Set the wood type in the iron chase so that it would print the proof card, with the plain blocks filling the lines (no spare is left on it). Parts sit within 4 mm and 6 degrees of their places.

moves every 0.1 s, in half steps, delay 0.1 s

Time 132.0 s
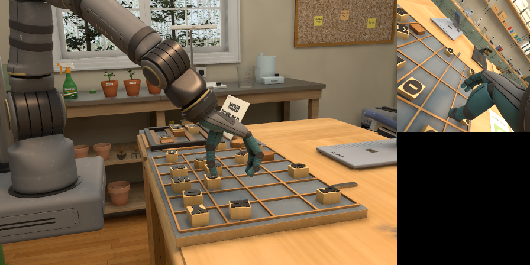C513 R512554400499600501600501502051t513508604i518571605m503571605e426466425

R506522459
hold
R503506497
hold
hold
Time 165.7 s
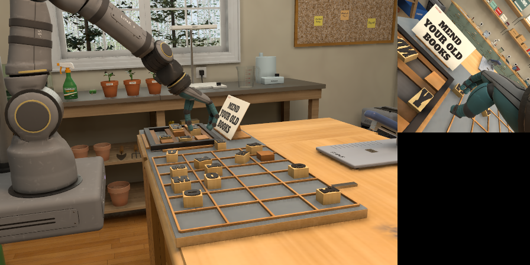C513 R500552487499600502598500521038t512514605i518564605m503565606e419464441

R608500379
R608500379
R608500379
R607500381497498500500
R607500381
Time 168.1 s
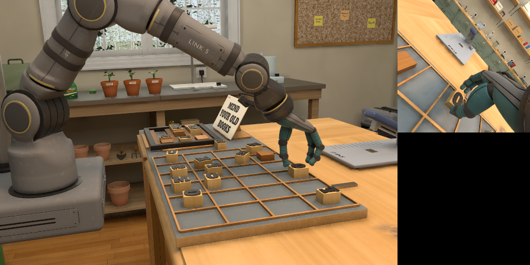C513 R549560434500600500598500521041t512513605i518566605m503566606e454479426

hold
hold
hold
Rt500504500i500497500m500497500
Rt500506500i500495500m500494500
Ri500495500
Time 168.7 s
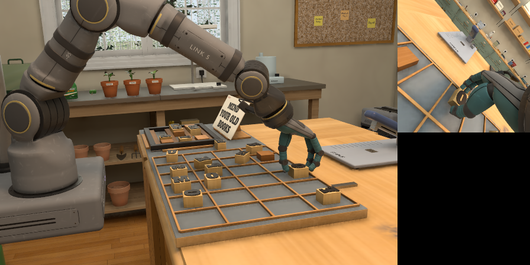C513 R549563434500600500598500521037t512515605i518564605m503564606e455479426

Rt500505500i500495500m500494500
Rt500504499i500498499m500499499
Rt501509498i500495499m500498499
Rt501514496i500493498m500496498
Ri500492499
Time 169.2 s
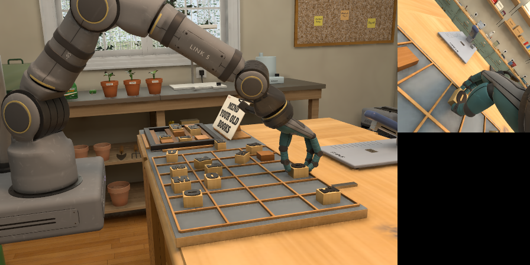C513 R549563434500600500598500521030t513519604i518561605m503562605e455479426

Rt501513497i500491498m500494498
hold
hold
Rm500495499
R500498500
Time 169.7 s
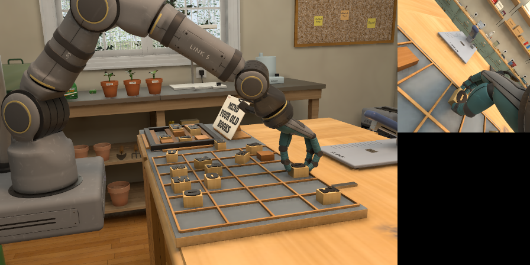C513 R549563434500600500598500521029t513519604i518561605m503561605e455479426

R500486500
R500470500
R500448500
R500434500
R496432504
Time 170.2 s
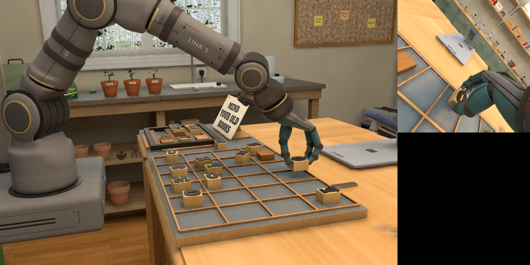C513 R549558434500600500598500521030t513519604i518561605m503561605e453478426

R490442510
R474464530501498501500
R456484552500498503500
R437494578
R422498594499500504500
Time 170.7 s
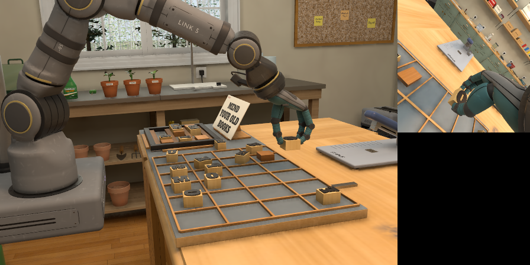C513 R544549439499600500598501522030t513519604i518561605m503561605e448474429

R413500604500500506500
R410500607499500507500
R408500609499500507500
R408498609499500507500
R408498609
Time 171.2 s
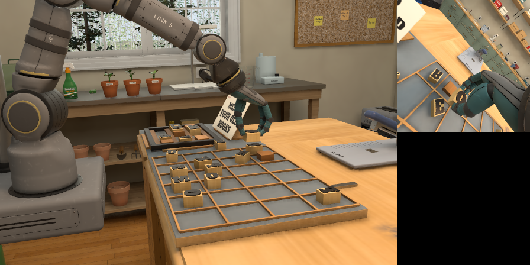C513 R526549461496600499598504522030t513519604i518561605m503561605e435467438

R408500609500500506500
R408500609500500506500
R408500609499500507500
R408500609499500507500
R410500610
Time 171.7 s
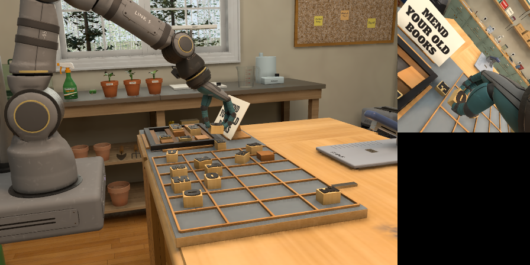C513 R504549486492600498597508522030t513519604i518561605m503561605e424465442

R410506607500500506500
R415512602500500506500
R428520586
R444524568
R464524543500500503500
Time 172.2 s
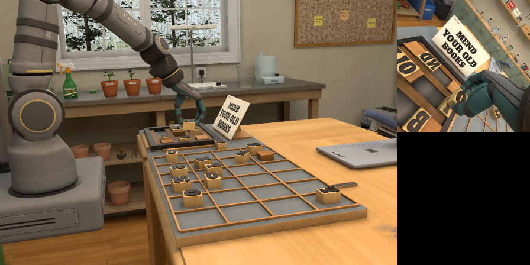C513 R487552506489599497597511522030t513519604i518561605m503561605e423465445

R481520523
R493512507
R499506501501498501500
hold
hold
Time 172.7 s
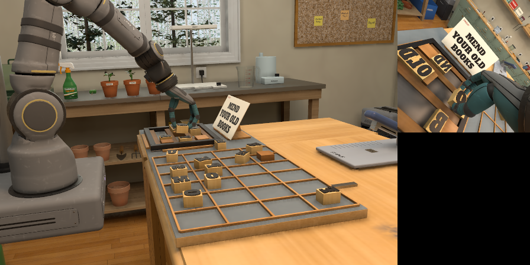C513 R485554509488599497597512522030t513519604i518561605m503561605e425465447

R503500497500500500500
hold
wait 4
R503504500499500499500
R504510501494502497500
R504520501
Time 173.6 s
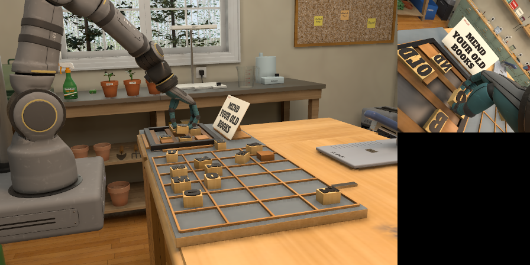C513 R485555509489599496597512522030t513519604i518561605m503561605e425466447

R503526500
R501526499
R501520499
R503512500t500513497
R504508498
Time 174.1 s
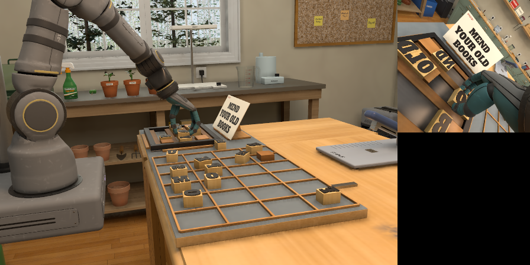C513 R485560509489599495597512521030t513519604i518561605m503561605e428467449

R504506496501500493500
R500508494504500487500
R496508493504500481500
R496508493504500481500
R497504494502500486500
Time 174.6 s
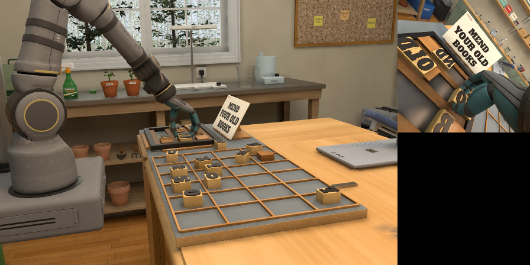C513 R485561508496600496598504521029t512519604i518560605m503561605e427466449

hold
hold
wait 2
Rt500507499i499496499m501497499
Rt499500500i500499500m500499500
Rt500499500i500501500m500501500
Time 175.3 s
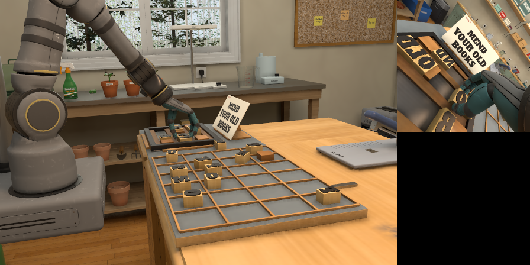C513 R485562508501600497598499521030t512518604i518561605m504561605e426466449

Rt500499500i500502500m499502500
Rt500498500i500503500m500503500
hold
hold
Rt500498500
hold
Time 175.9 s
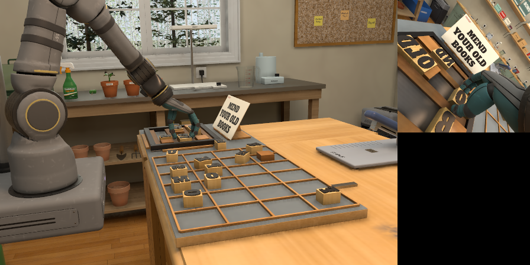C513 R485562508501600497598499521036t512515604i518564605m503564605e426466449

hold
R500494500
R500484500
R501470499500498500500
R504458496
R515452487501488501500
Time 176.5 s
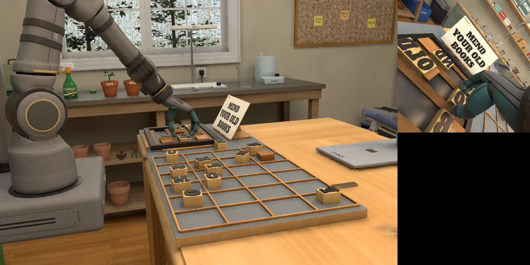C513 R485559508501600497598499522038t512514604i518564605m503564605e424465448

R530456474501476501500
R544468462501464501500
R550482456500458500500
R551494455500456500500
R551498455500456500500
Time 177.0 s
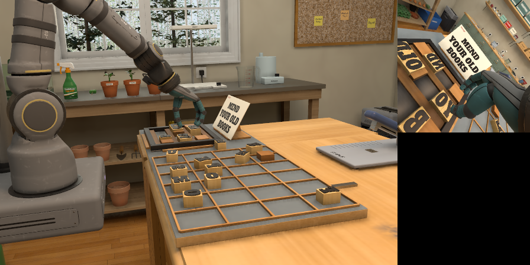C513 R491552503500600498593500538038t512514604i518564605m503564605e421464443

R552500453500456500500
R555498453500456500500
R555498453501456499500
R554498455501456499500
R564500447503446500500
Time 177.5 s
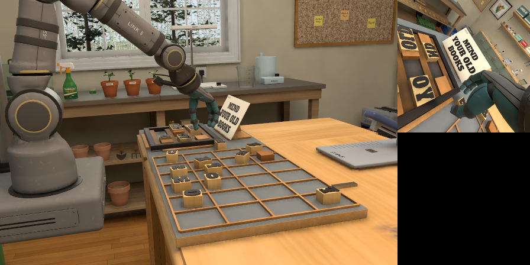C513 R501552494500600498577501564038t512514604i518564605m503564605e425465442

R579498434501432501500e587524472
R595498422501418501500
R604498413503412500500
R603504411503412500500
R601510411501414501500
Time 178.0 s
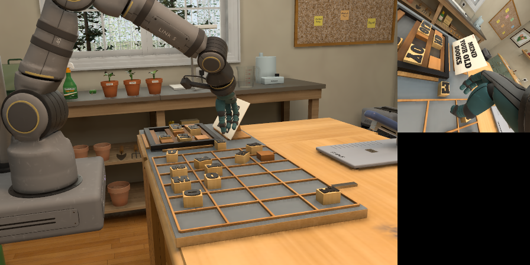C513 R520552479500600500532500595038t512514604i518564605m503564605e448474435

R588520418500424500500
R573528434500436500500
R550530453500456500500
R530526474500474500500
R514518488
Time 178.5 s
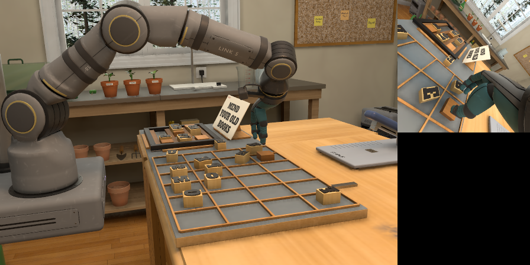C513 R536556465499600500485499599038t512514604i518564605m503564605e468493431

hold
hold
hold
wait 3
R499510499t501498500i500503500m500502500
R497522500499500499500
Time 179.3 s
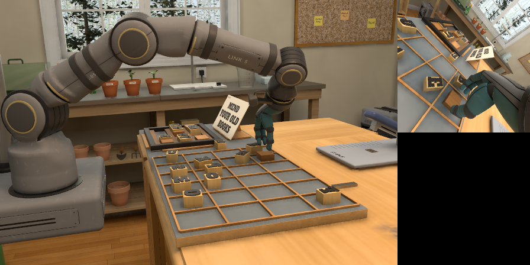C513 R537558464500600500483500598038t512514604i518564605m503564605e469494431

R497532500
R499532501t500499500
R500524500
hold
hold
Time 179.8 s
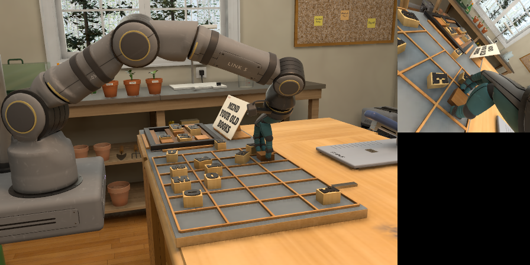C513 R536564464500600500482500598042t513512604i518567605m503566605e470496430

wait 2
Rt500505500i500495500m500495500
hold
Rt500505500m500495500
Rt500504500i500496500m500496500
Rt500502500i500499500m500499500
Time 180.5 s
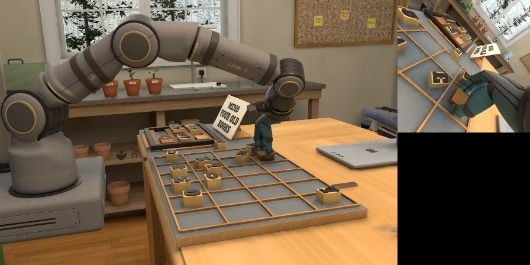C513 R537564464500600500483500598033t513516604i518562605m503562605e470496430

Rt500507499i499497500m500498499
Rt501512498i499494499m500496499
Rt501513497i499493498m500496498
Rt501513497i500491498m500494498
hold
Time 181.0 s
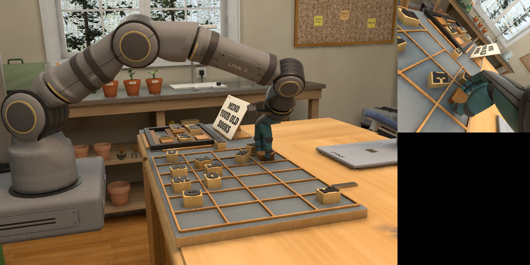C513 R537564464500600500483500598030t513519604i517561605m503561605e470496430

Rt500513497
hold
R500492500
R500478500
R500458500
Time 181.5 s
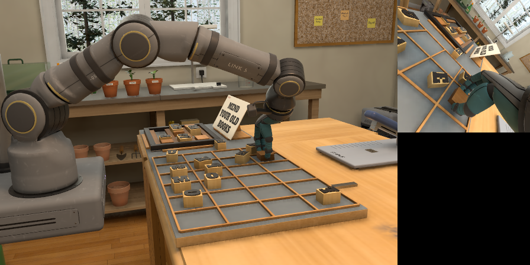C513 R537564464500600500483500598029t513519604i518561605m503561605e470496430

R500438500
R499432501500498500500
R495436506500494500500
R478454520500486500500
R459474541500474500500
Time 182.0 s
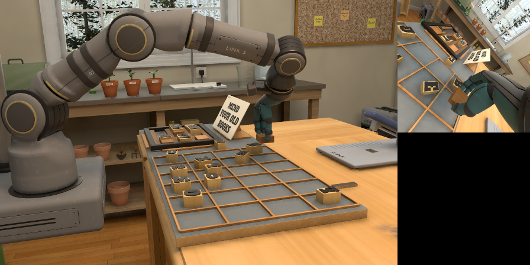C513 R536552465500600500481501598029t513519604i518561605m503561605e468493431

R438490565497460500500
R419498586496448499500
R405500600496438499500
R396498608497434497500
R394498609497432497500
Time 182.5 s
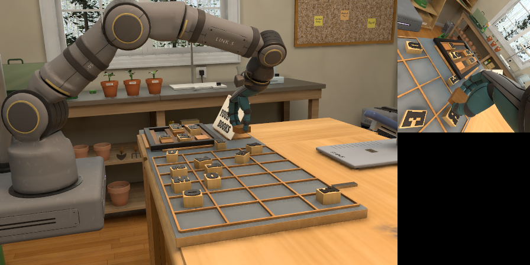C513 R519550482502600498447503584029t513519604i518560605m503561605e463486438

R394498609496432496500
R394498609496432496500
R394498609497432497500
R394498609497432497500
R394498609498432496500
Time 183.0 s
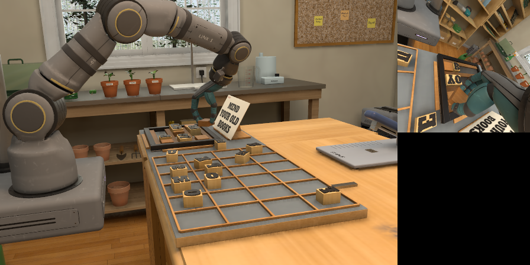C513 R500550503506600497416507553029t513519604i518560605m503561605e460484446

R394498609498432496500
R396498611500434494500
R397502606500434494500
R400508603500436494500
R409514593501442496500
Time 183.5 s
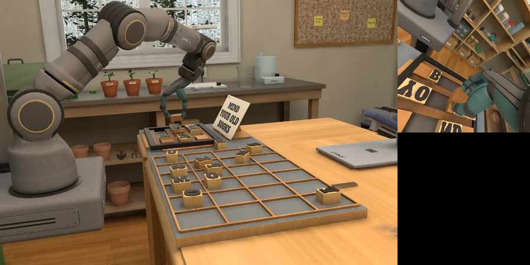C513 R478550526511599500401511508029t513519604i518560605m503561605e457487461

R424522577500452497500
R446524554501466499500
R468522531501480499500
R486516515501490499500
hold
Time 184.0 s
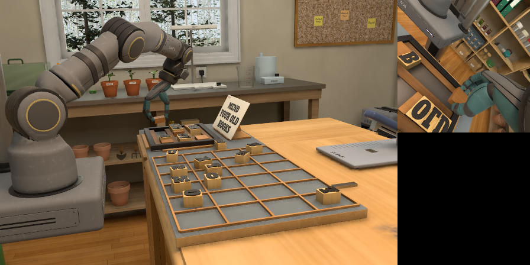C513 R465554539512599503403513479029t513519604i518560605m503561605e454494474

hold
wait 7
R501498496
hold
hold
R500498497
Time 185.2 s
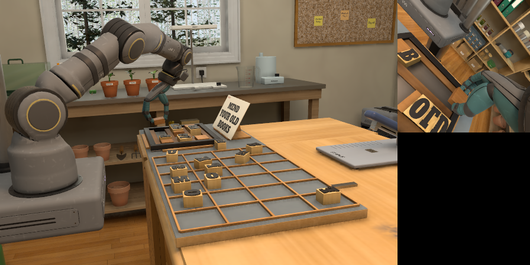C513 R464555539513599503403513478029t513519604i518560605m503561605e454494475

R500498497
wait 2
R501506496497500500500
R501514496496498499500
R503524497
R501528499
R501526499
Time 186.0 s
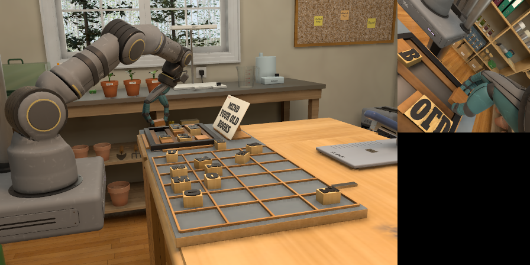C513 R465557539513599502404513477029t513519604i518560605m503561605e454496476

R499522499
R497512497
R497506497
R499504499499500507500
R501504501496500513500
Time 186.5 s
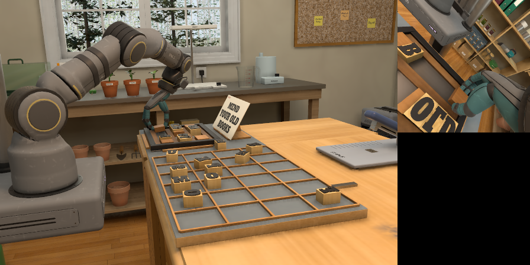C513 R464561539513599502404513477029t513519604i518560605m503561605e454496476

R504504504496500519500
R506504503496500519500
R504502501498500514500
hold
hold
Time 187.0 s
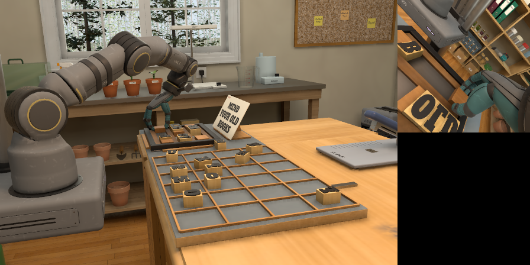C513 R465562540503600499403502477029t512518604i518560605m503560605e456503479

Rm500495500
R501498499
hold
hold
hold
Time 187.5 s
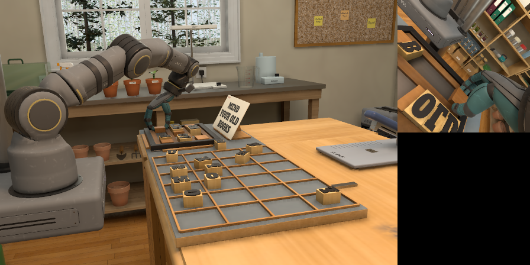C513 R465562540501600499403501477030t512518604i518560605m503560606e456504479

Rt500507498i500496499m500498499
Rt500499500i500499500m500499500
Ri500501500m500501500
Rt500499500i500502500m500502500
Rt500499500i500503500m500503500
Rt500498500i500503500m500503500
Rt500498500m500503500
Ri500499500m500503500
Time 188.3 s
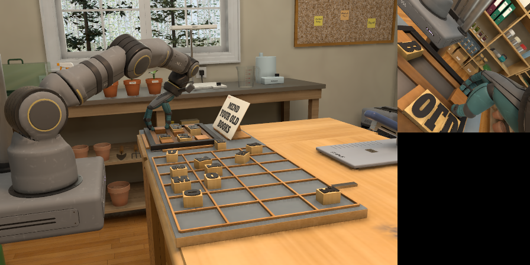C513 R465562540501600499403501477036t512515604i518564605m503564606e456504479

Ri500499500
hold
R500492497
R500482497
R501468496500502500500m500501500
R504454496500504500500i500501500
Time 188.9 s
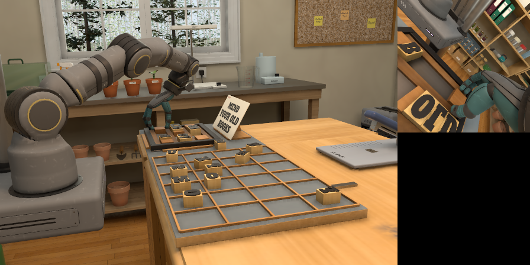C513 R465561540502600499403501477038t512514604i518563605m503566606e456503479

R511450488500514500500m500499499
R523454478500528500500
R540466463500548500500
R558480447501570501500i500501500
R570490434501586501500e511430406
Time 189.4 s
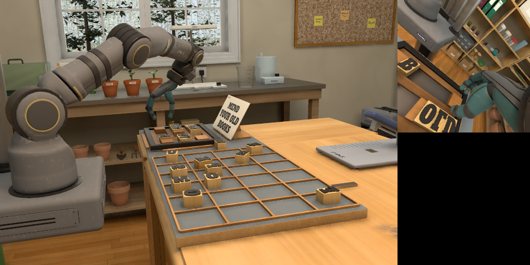C513 R469552536501600498400501495038t512514604i518564605m503565605e457498474

R577496427501598501500
R580498424500600500500
R581500423500602500500
R581500423500602500500
R581500423501602501500
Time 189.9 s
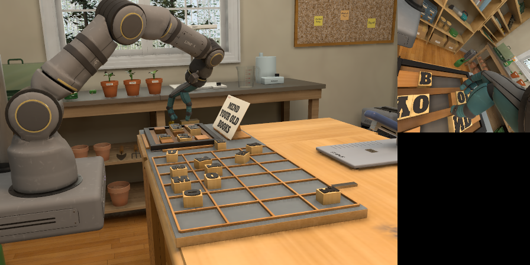C513 R485552522500600498420501560038t512514604i518565605m503565605e457484455

R583498424501602501500
R583498424500602500500
R583498424500602500500
R581500423499602499500
R581500423501600499500
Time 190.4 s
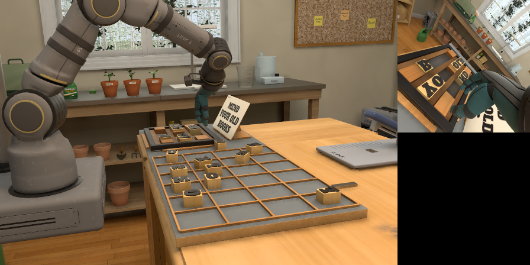C513 R503552505499600499489501599038t512514604i518565605m503565605e449474442

R580500424500600497500
R580498424501600499500
R581498425499602499500
R581502425499602499500
R579508428499600499500
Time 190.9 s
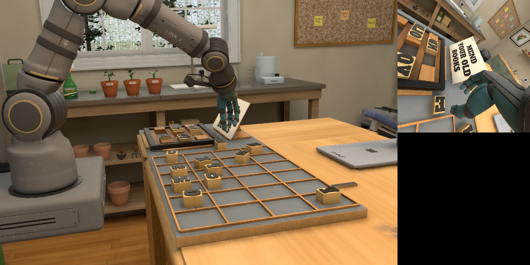C513 R520552489499600500558501581038t512514604i518565605m503565605e442470441

R572516436500588497500
R558526447500572497500
R541530462499552499500
R523528478499530499500
R511520491500514500500
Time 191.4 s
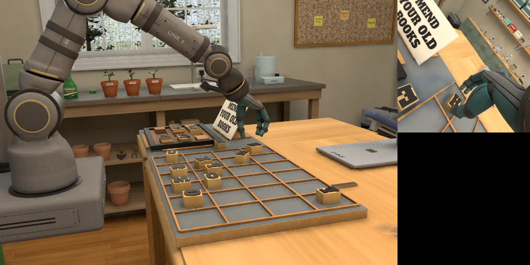C513 R532556479500600500590500544038t512514604i518565605m503565605e444472446

hold
R501504499500502500500
hold
hold
hold
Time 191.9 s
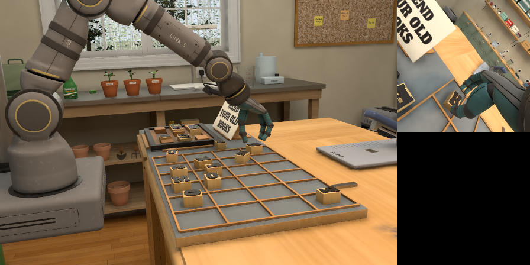C513 R532558478500600500591500541038t512514604i518565605m503565605e444472446

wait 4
R500500500
hold
hold
R500510500t500498500i500502500m500502500
R501520501500498500500
R501528501
R500530500
R501520499
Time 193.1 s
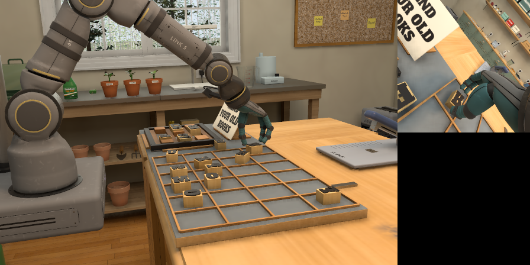C513 R532560479500600500591500542041t512513604i518566605m503566605e446473446

hold
hold
R500500500
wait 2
Rt500506500i500495500m500496500
hold
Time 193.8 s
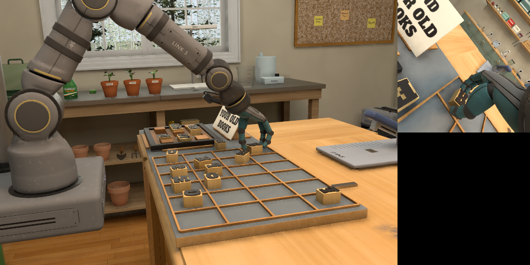C513 R532563479500600500591500542040t512513604i518566605m503566605e447473446

Rm500496500
Rt500504500i500496500m500496500
Rt501500500i500501500m500501500
Rt501505499i500498500m500499500
Rt501510498i499495499m500498499
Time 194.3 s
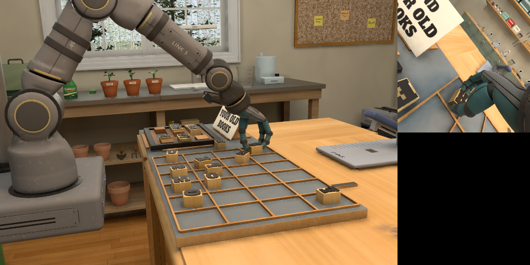C513 R532563479500600500591500542033t513517604i518562605m503563605e447473446

Rt501513497i499492498m501496499
hold
Ri500491498m500495499
Ri500491499
hold
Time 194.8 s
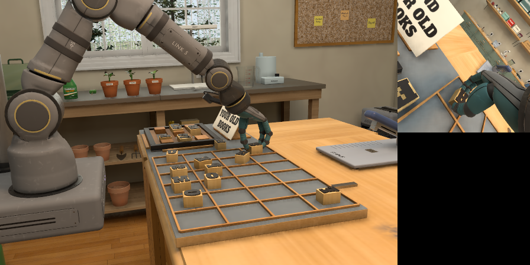C513 R532563479500600500591500542030t513519604i518561605m503562605e447473446

R501492499t500512498
R501478499
R501458499
R500440500
R497432500500498500500
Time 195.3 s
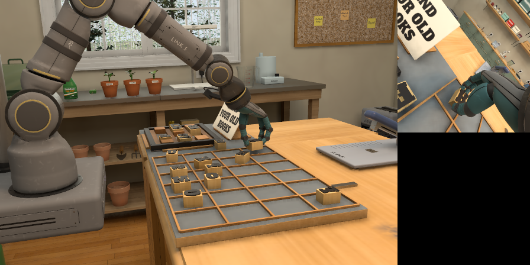C513 R532559479500600500591500542030t512519604i518561605m503561605e446473446

R496438502499494501500
R489454509499482501500
R481474518499464501500
R467490529499442501500
R456498538499422504500
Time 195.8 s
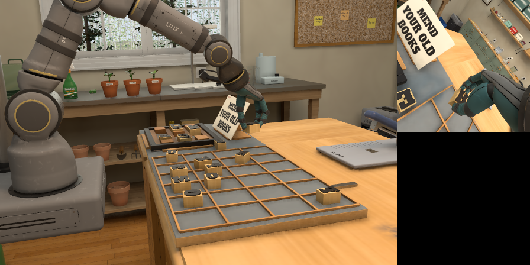C513 R530549481499600499585501553030t512519604i518561605m503561605e441470445

R448498544499410504500
R445498547499402504500
R442500547497400503500
R442500550497400503500e530518503
R441500548496400502500
